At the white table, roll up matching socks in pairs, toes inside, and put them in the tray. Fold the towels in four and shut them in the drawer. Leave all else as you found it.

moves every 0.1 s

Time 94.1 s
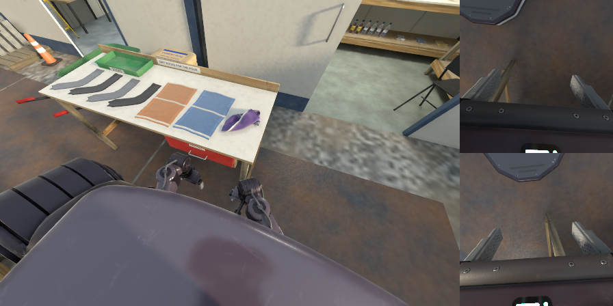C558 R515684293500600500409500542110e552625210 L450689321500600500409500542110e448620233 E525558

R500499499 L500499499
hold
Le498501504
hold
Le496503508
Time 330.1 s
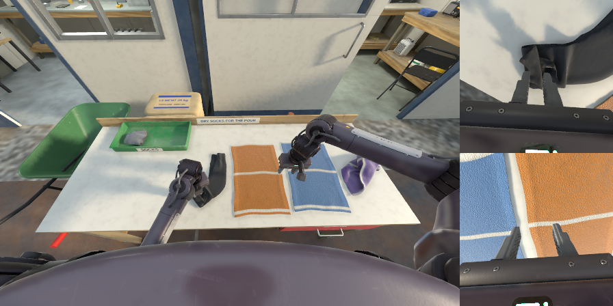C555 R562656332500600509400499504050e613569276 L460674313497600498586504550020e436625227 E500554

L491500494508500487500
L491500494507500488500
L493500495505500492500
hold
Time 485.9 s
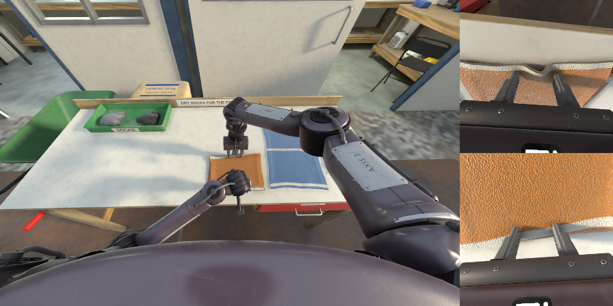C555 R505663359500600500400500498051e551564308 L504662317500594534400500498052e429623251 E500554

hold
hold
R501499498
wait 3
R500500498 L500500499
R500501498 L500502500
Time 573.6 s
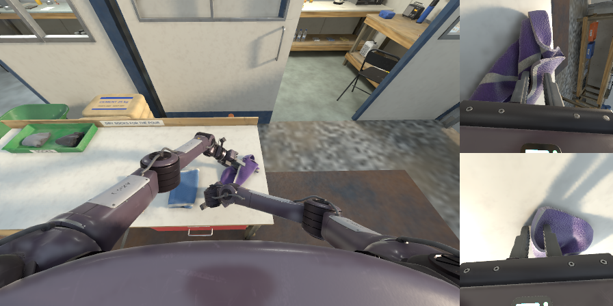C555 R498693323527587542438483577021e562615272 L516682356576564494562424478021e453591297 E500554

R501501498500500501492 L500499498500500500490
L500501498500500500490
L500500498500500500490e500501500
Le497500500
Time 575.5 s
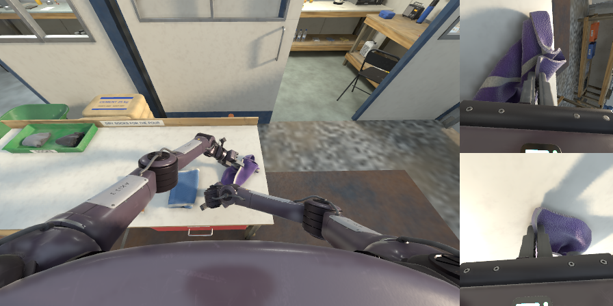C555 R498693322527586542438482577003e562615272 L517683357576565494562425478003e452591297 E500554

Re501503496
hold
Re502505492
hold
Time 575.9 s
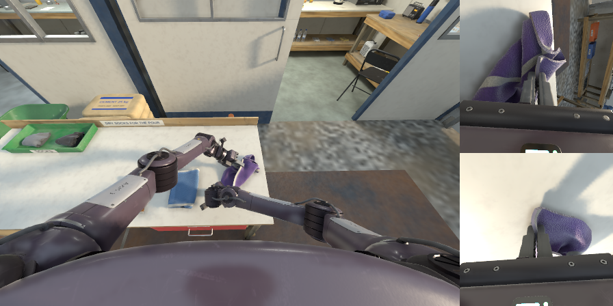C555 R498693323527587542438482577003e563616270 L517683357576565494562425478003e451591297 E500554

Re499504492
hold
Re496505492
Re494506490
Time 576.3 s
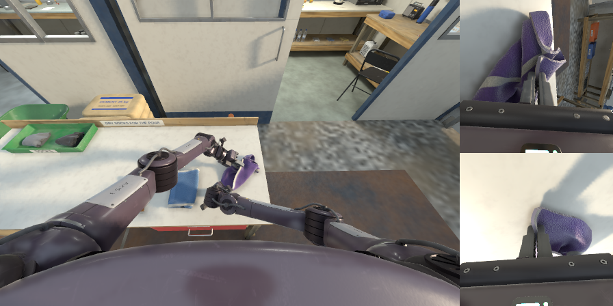C555 R498693323527587542438482577003e563618267 L517683357576565494562425478003e451591297 E500554

Re492505491
Re491504491
Re489504491 L500498498
Re488505490
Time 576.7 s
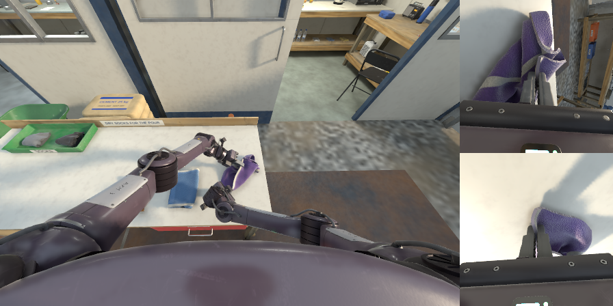C555 R498693323527587542438482577003e559620263 L517683357576565494562425478003e452591297 E500554

Re487505489
Re485505488
R501500498499499499500
R502499498498497499500 L499497497499499501500
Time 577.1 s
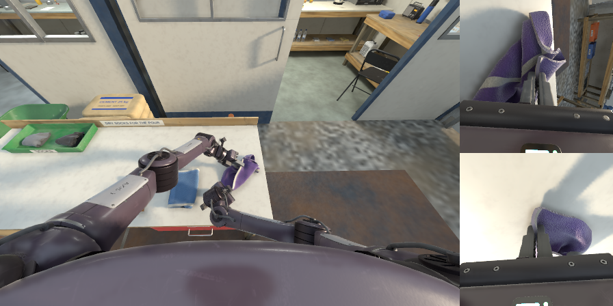C555 R498692323527587542438483576003e555621260 L517683357576565494562425478003e452591297 E500554

R503497498496494499500 L498495498499499502500
R504494498495492499500 L497492499499499503500
R504491498493490499500 L496491498498499503500
R504489497492488498500 L496489498497499504500
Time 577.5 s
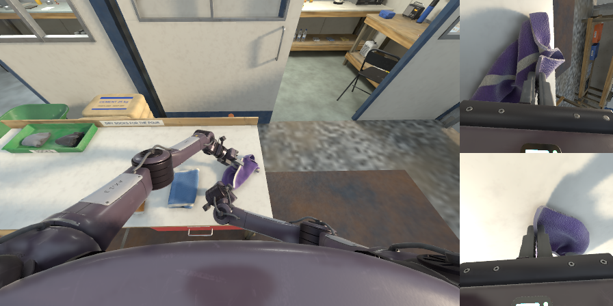C555 R499690322524590538429489570003e559622258 L516680357574567494565427481003e448589298 E500554

R505488497492487498500 L495488499497498504500
R505488497491486498500 L495488499497498504500
R505489497491486497500 L495489498498499505500
R505489496491486497500 L496488499498499505500
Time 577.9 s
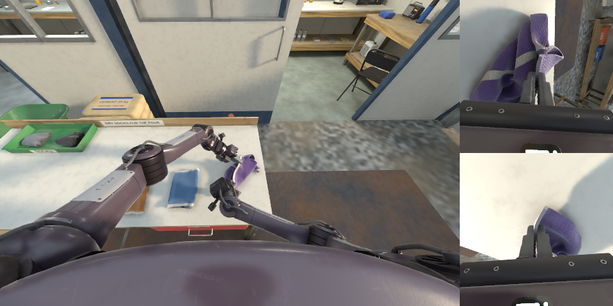C555 R501685321520593530416500554003e563622256 L514676358569572493571431485003e443587300 E500554

R505489496491487498500 L495489499497498504500
R505488497491487498500 L495489499497498504500
R505488497491486498500 L495489498497499505500
R505488497491486498500 L495489499497499505500
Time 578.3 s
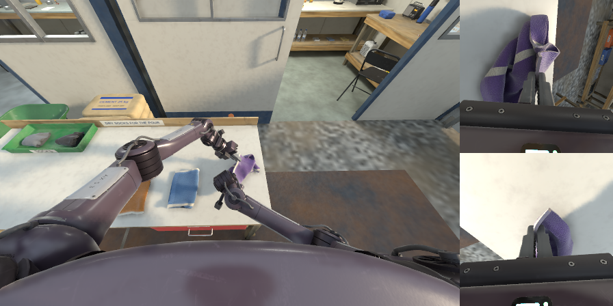C555 R504680320517596521407509535003e564623252 L511671358564576491576435490003e441584302 E500554

R506489496491487497500 L496490499497498504500
R506488496492487497500 L496489499497498504500
R506488497493486497500 L495489499498497504500
R506488498494486497500 L494489498498496504500
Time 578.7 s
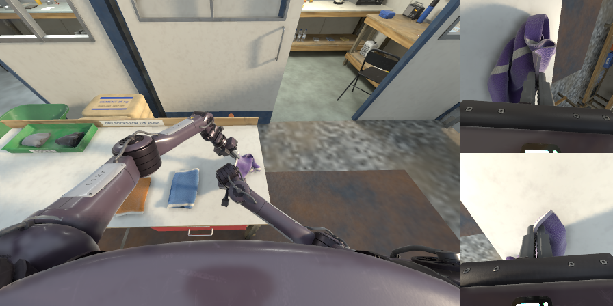C555 R506676319518598512402516514003e563623251 L510667359559580490580440495003e439581303 E500554

R507488500496486497500 L493489497497494503500
R509488502498485496500 L493489497498491501500
R510488503501485495500 L492490496499488500500
R511487504502485495500 L491490496499487500500
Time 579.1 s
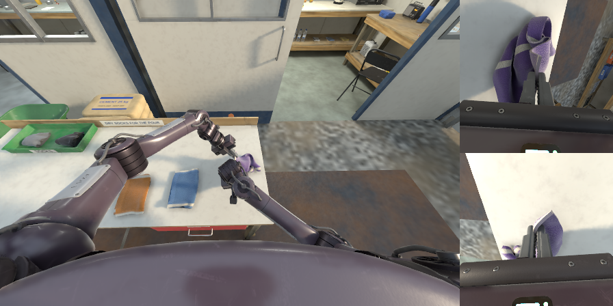C555 R510670320521597513403522491003e565623252 L506663359558581495581442508003e429583301 E500554

R510487505503485496500 L491489496499486500500
R511487506504485496500 L491490497499486499500
R511488505504484495500 L491490497499486499500
R511488505503484495500 L491489497499486499500
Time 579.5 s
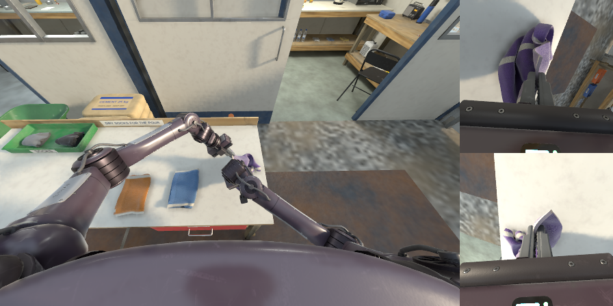C555 R515665323523594524409529470003e573621253 L502659358559581507577442525003e417586296 E500554

R511488505503485496500 L491490497499486499500
R510487505504485496500 L491490497499486500500
R510487505504485496500 L491489497499486500500
R511487505504485495500 L491490496499486499500
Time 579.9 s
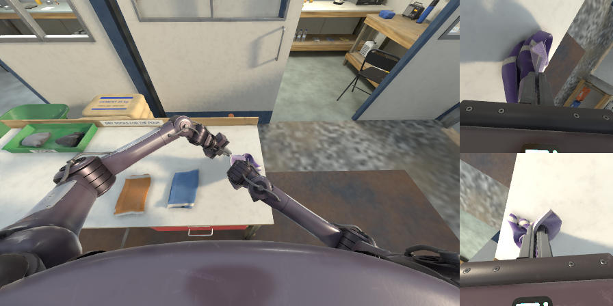C555 R519660325522592534420537452003e580619253 L498654357556581518570442542003e408588290 E500554

R510488505504485495500 L491491497499486499500
R509488506504485496500 L491490497499486499500
R510487506503484496500 L490489497499486500500
R509486506503484496500 L490489497499486500500
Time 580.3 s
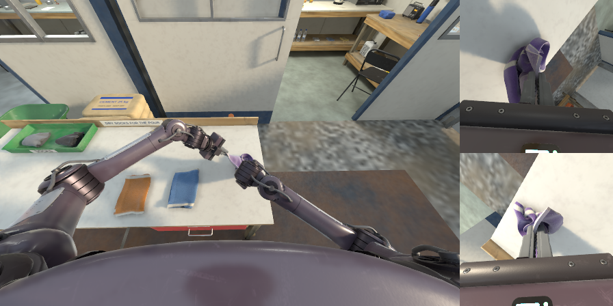C555 R524654328519588544436545437003e586617252 L494650356552580529558442557003e403589285 E500554

R507485507504485496500 L491488495500485499500
R506483510505485496500 L492486494500485499500
R504480512504485497500 L491483495501485500500
R502479513504485498500 L492481494502484500500
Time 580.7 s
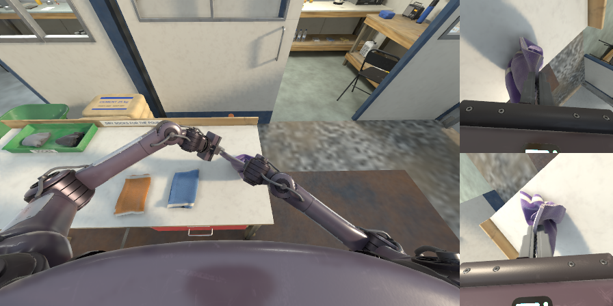C555 R526647333512584552455552427003e589616249 L490644354545580540543442569003e398589282 E500554

R500478514504485498500 L492480493502484500500
R500478514504485497500 L493480492502484500500
R500478514504485498500 L492480493502484500500
R500477515504485498500 L492480493502484500500
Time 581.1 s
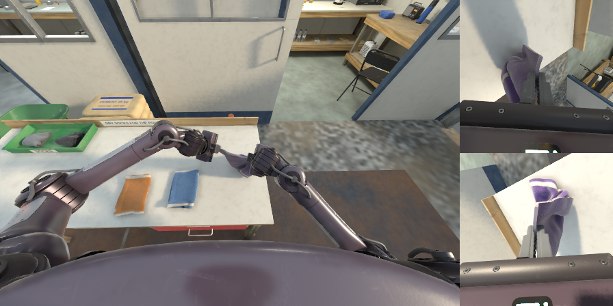C555 R526637340502581559474557422003e583619244 L486635352533578552525439575003e396589280 E500554

R500477514504485498500 L492479492502484501500
R500476513505485498500 L493478492502485501500
R501474512505487498500 L493475493503486500500
R501471509504490497500 L494472494503488500500e511491516
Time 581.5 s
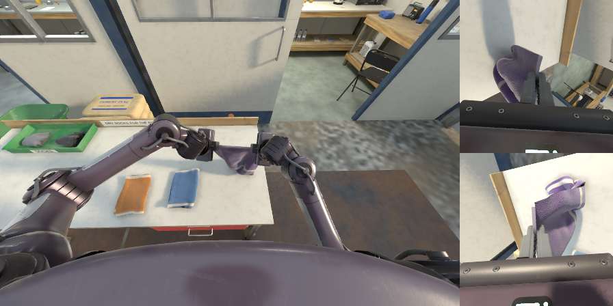C555 R526627346491577563492563422003e566625240 L483626349520576561508436577003e398589282 E500554

R500469506504494498500 L495470496504491501500e509480522
R500468504505497498500 L497469498504495501500e504466524
R501467501505499498500 L498467498503497501500e498447525
R501463500505500499500 L498463498504497501500e497432523
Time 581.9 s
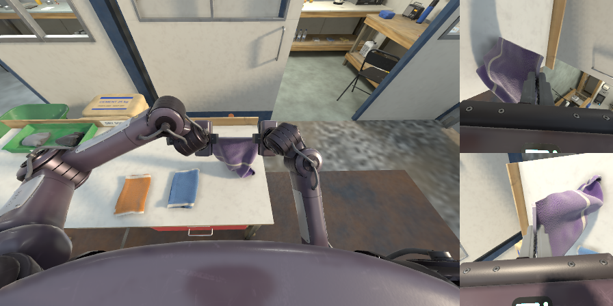C555 R526613348489573567499568426003e555625244 L482612348514572567501432573003e400574292 E500554

R500460499505500499500 L498461498504497501500e500429517
R499458499505501499500 L498459498504498501500e502433509
R499457499505501499500e493495526 L498458498504499501500e503438502
R500460499505501499500e498493525 L498461498504499501500e504448497
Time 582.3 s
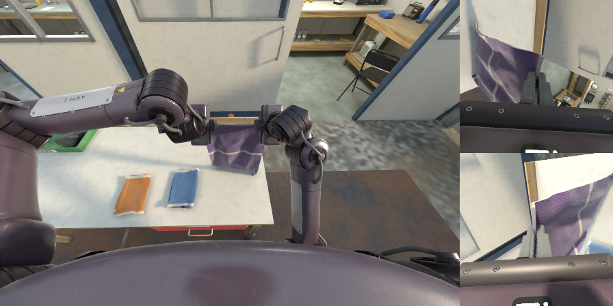C555 R525595348490568572500573431003e549623252 L481594348511567573500427568003e401545297 E500554

R500466499505501499500e497492522 L499466498504499501500e504459495
R501475499504501499500e497494517 L499476499502499501500e503473496
R501484499e499495512 L499485499501499501500e502484497
R501492499 L500493499e501493499
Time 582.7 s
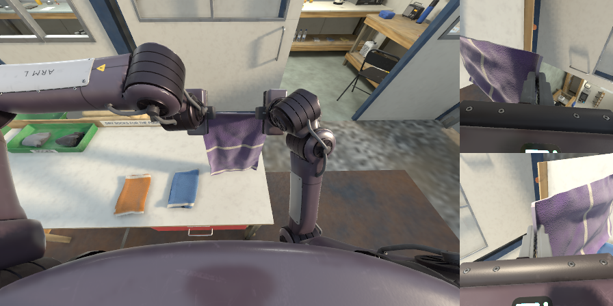C555 R525584349491565576500576435003e546621259 L480583348509564576500423564003e402531295 E500554

R501497499 L500498498
hold
hold
hold
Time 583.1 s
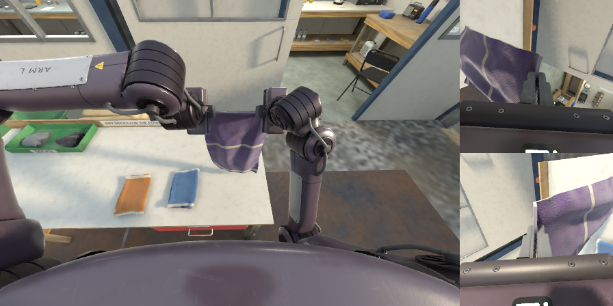C555 R525584349491565576500576435003e546621259 L480583348509564576500423564003e402531295 E500554

hold
hold
R501500499
hold
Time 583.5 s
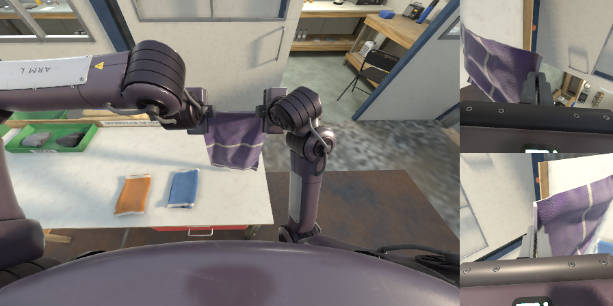C555 R525584349491565576500576435003e546621259 L480583348509564576500423564003e402531295 E500554

hold
hold
hold
hold
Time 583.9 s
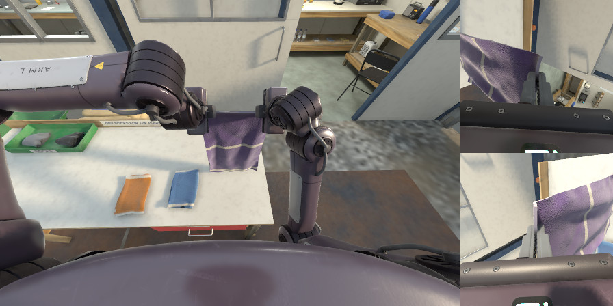C555 R525584349491565576500576435003e546621260 L480583348509564576500423564003e402531295 E500554

hold
hold
hold
hold
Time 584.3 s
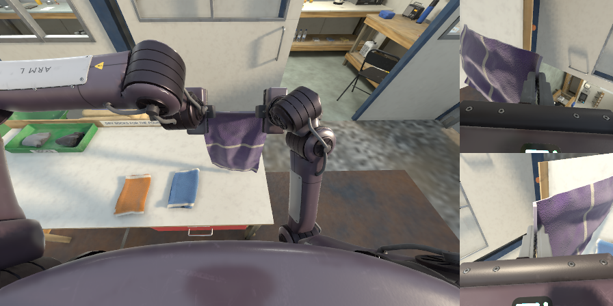C555 R525584349491565576500576435003e546621259 L480583348509564576500423564003e402531295 E500554

hold
hold
hold
hold
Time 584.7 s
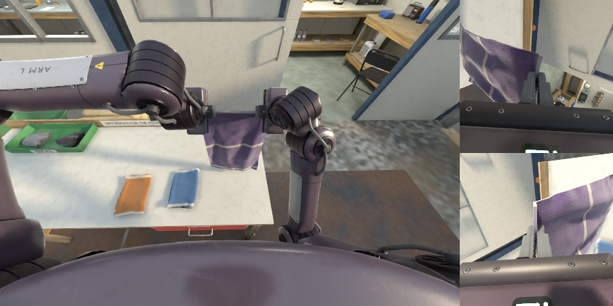C555 R525584349491565576500576435003e546621260 L480583348509564576500423564003e402531295 E500554

hold
hold
hold
hold
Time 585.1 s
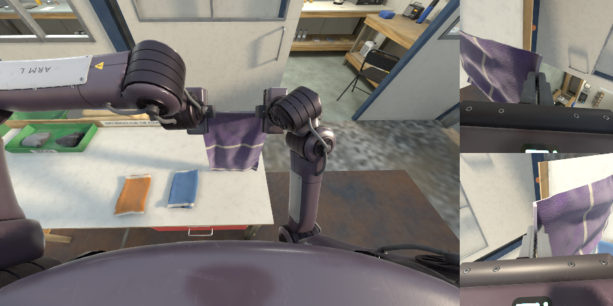C555 R525584349491565576500576435003e546621260 L480583348509564576500423564003e402531295 E500554

hold
hold
hold
hold
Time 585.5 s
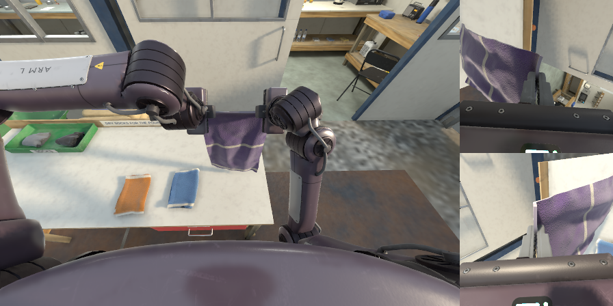C555 R525584349491565576500576435003e546621260 L480583348509564576500423564003e402531295 E500554

hold
hold
hold
hold
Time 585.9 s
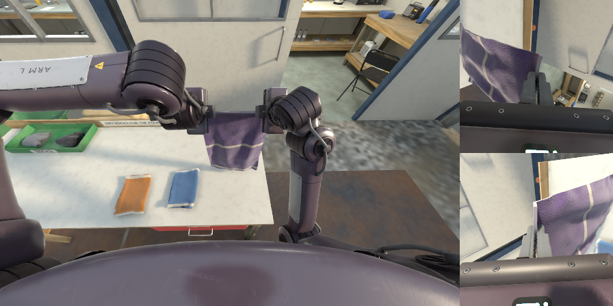C555 R525584349491565576500576435003e546621260 L480583348509564576500423564003e402531295 E500554

hold
hold
hold
hold
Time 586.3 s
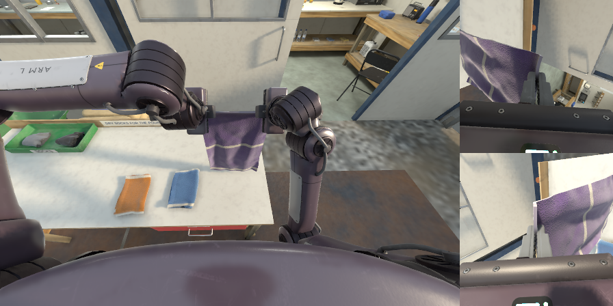C555 R525584349491565576500576435003e546621260 L480583348509564576500423564003e402531295 E500554

hold
hold
hold
hold
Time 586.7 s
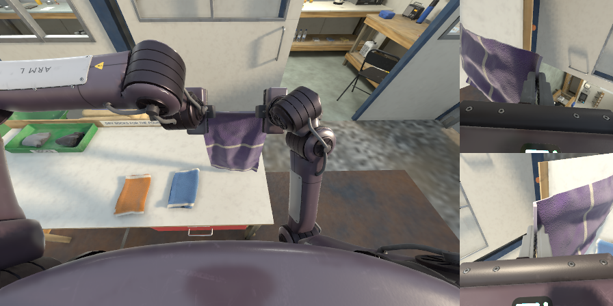C555 R525584349491565576500576435003e546621260 L480583348509564576500423564003e402531295 E500554

hold
hold
hold
hold
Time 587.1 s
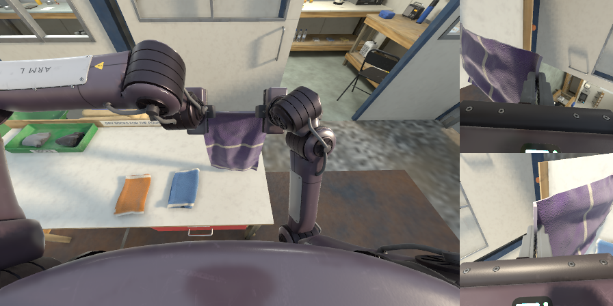C555 R525584349491565576500576435003e546621260 L480583348509564576500423564003e402531295 E500554

hold
hold
hold
hold
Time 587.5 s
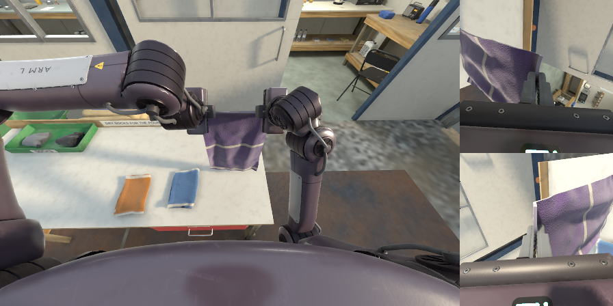C555 R525584349491565576500576435003e546621260 L480583348509564576500423564003e402531295 E500554

hold
hold
hold
hold
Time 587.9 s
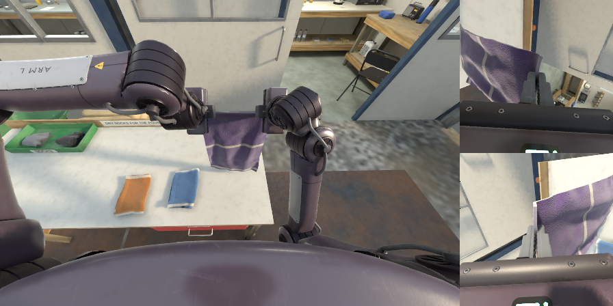C555 R525584349491565576500576435003e546621260 L480583348509564576500423564003e402531295 E500554

hold
hold
hold
hold
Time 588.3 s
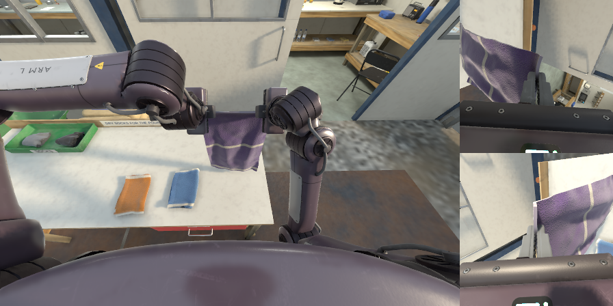C555 R525584349491565576500576435003e546621260 L480583348509564576500423564003e402531295 E500554

hold
hold
hold
hold
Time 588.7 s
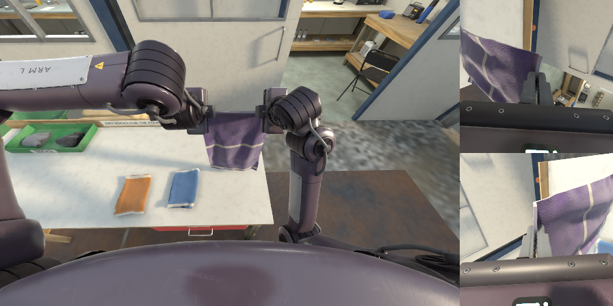C555 R525584349491565576500576435003e546621260 L480583348509564576500423564003e402531295 E500554

hold
hold
hold
hold
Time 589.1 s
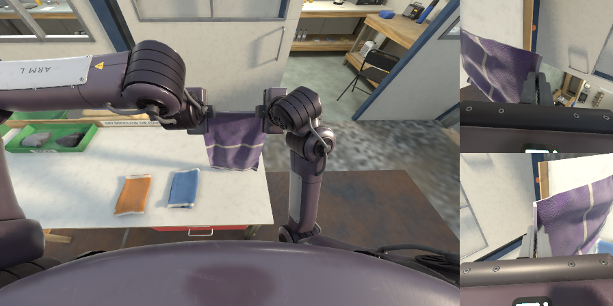C555 R525584349491565576500576435003e546621260 L480583348509564576500423564003e402531295 E500554

hold
hold
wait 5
R501500502501501500500 L500501502e499499499
R501500506 L501502506500500500500e499496498
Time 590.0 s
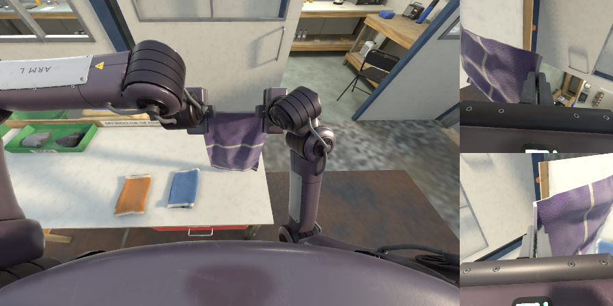C555 R525584349491565576500576435003e547621260 L480583348509564576500423564003e402530295 E500554

R502501512 L501502513501500500500e498497498
R502501519501500500500 L501502519e498506501
R501502525502501500500 L500503525501500500500
R501502529503501500500 L500504529
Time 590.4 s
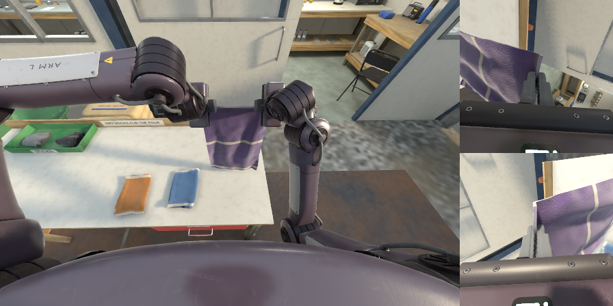C555 R525584357492564577500577436003e549619265 L480583357509563577500422563003e402531295 E500554

R502502531 L501503532502501500500
R502501532502501500500 L501503532
R502501532503501500500 L500504532502500500500
R502501532 L501503533502500500500
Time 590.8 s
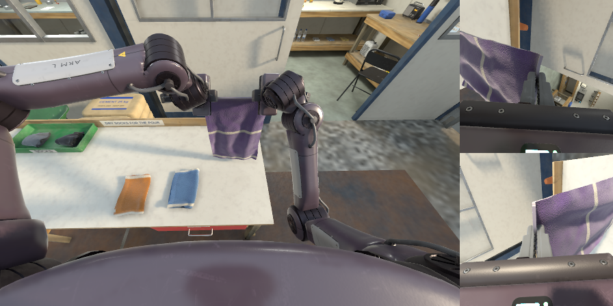C555 R525585371492562578500579438003e554615272 L481585371509561579500421561003e403535296 E500554

R502502532503500501500 L501503533502500500500e506506505
R502502533503501501500 L500503533502501500500e508504506
R502502533503501500500 L501503533502501500500e509504506
R502501532 L501503533502500500500
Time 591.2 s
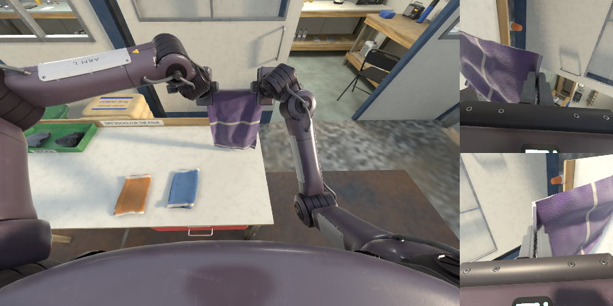C555 R525587386492559580500581441003e559610279 L481586386509559580501420559003e406536298 E500554

R502501531503501500500 L500504532502500500500
R502502530 L500504531502501500500
R503504526502501500500 L501504527502501499500
R502505520502501500500 L500506520502500499500
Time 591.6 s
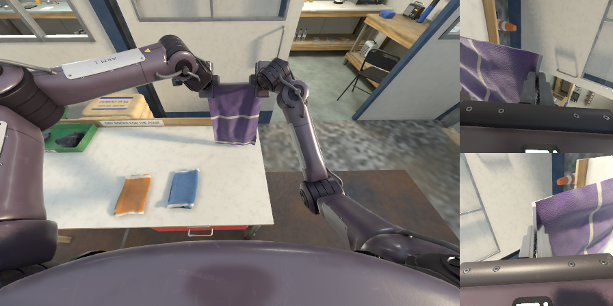C555 R525588399492557582500582443003e562604286 L481588399509557581500418558003e411539301 E500554

R502508511 L500509510
R502511501 L500511501
R502513492 L500514492500501500500
R501514486500500500500 L500515486e498505501
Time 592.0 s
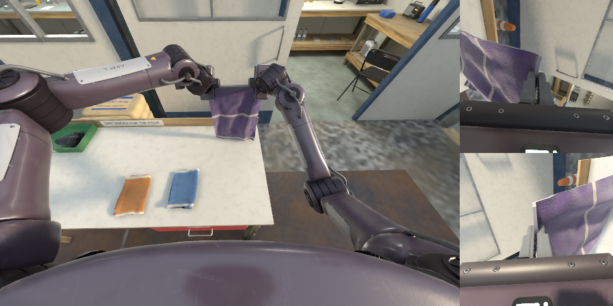C555 R525593401493556582500582443003e565604285 L481593401510557582501418557003e411541301 E500554

R501514483499500500500 L499514483499500500500e497503499
R501514480 L499513481
R500513479499500500500 L500513479498500500500
R500513478498500500500 L500513478
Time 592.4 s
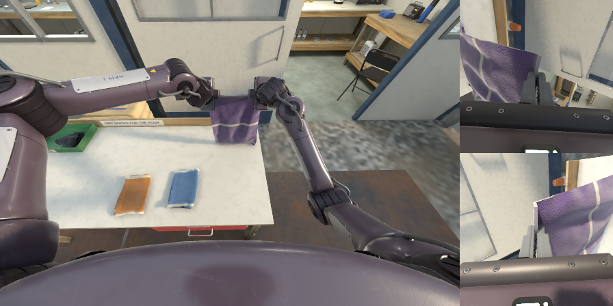C555 R525599393492558581500582442003e568609279 L481600394510558581501419559003e408543301 E500554

R501513477 L500513477499500500500
R501514477499500500500 L500514476498500500500
R500516476498500500500 L499516475498499500500
R500519475498501500500 L500518475498499501500e499504499
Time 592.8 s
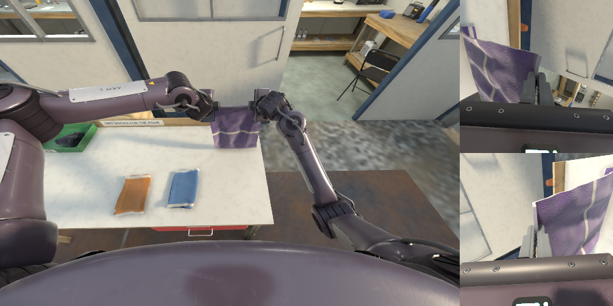C555 R525606384492560580500580440003e571614271 L481606384510560579500420561003e405546299 E500554

R500521475498501500500 L500521475498500501500
R501523475 L500522475498500500500
R500523475498500499500 L499524475498499500500
R500523475498500499500 L500524475498499501500
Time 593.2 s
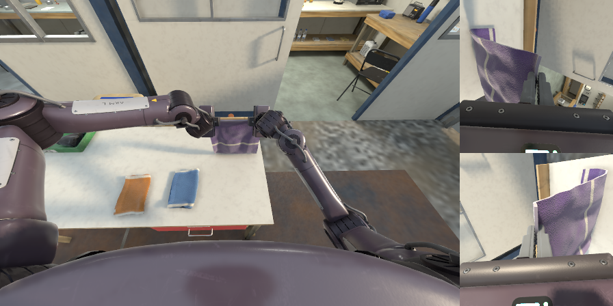C555 R525616373493562578499578437003e578616263 L481616373509563577500422563003e403549299 E500554

R500524475498501500500 L500524474498500501500
R500524475498501500500 L500523474498500500500e499508499
R500523475498500499500 L500523475498499500500e501508501
R500524475498500499500e515497487 L500524475498499501500e502510501
